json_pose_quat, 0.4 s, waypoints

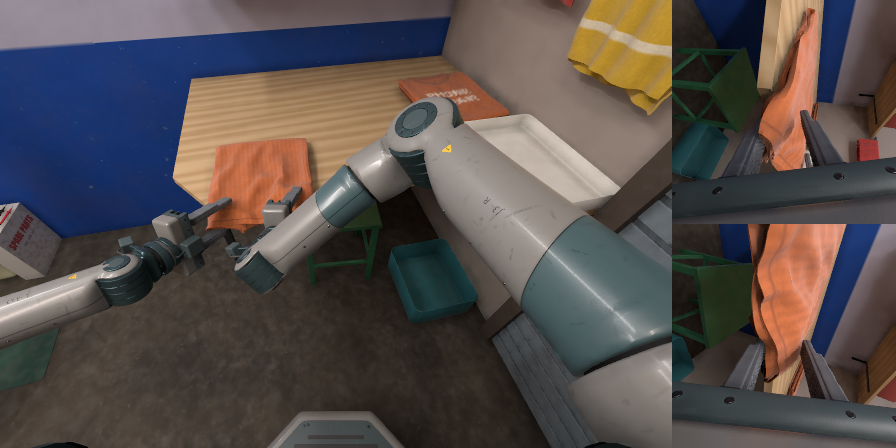R 643 96 821, 94 -14 -32, 33 6 94, 50. L 609 263 819, 87 -41 -28, 33 6 94, 48. Base. Head 0 50. Camera 132 3 1348, 64 0 -77, 0 -100 0
{"right": {"position": [0.643, 0.096, 0.821], "rotation": [0.460, 0.588, 0.562, 0.356], "gripper": 0.050}, "left": {"position": [0.609, 0.263, 0.819], "rotation": [0.536, 0.632, 0.492, 0.268], "gripper": 0.048}, "base": [0.000, 0.000, 0.000], "head": [0.000, 0.873]}

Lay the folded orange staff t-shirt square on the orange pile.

{"right": {"position": [0.644, 0.096, 0.827], "rotation": [0.460, 0.588, 0.563, 0.355], "gripper": 0.043}, "left": {"position": [0.609, 0.263, 0.825], "rotation": [0.535, 0.632, 0.493, 0.267], "gripper": 0.044}}
